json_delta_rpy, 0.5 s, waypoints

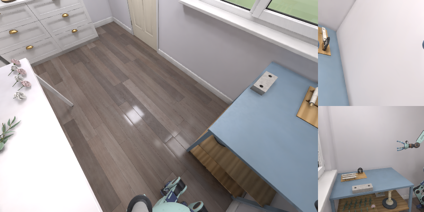R 469 -108 411, 92 -39 -7, -38 -91 14, 142, tips 0 -82 147, 71 41 147, -71 41 147. Base. Head 54 60. Camera 14 263 712, 29 40 -87, 81 -59 0

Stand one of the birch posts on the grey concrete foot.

{"arm": {"position": {"x": -0.5, "y": 0.7, "z": 0.1}}, "base": {"forward": 3.8, "left": 43.6, "turn_left": -3.1}, "head": {"pan": -0.4, "tilt": -0.2}}
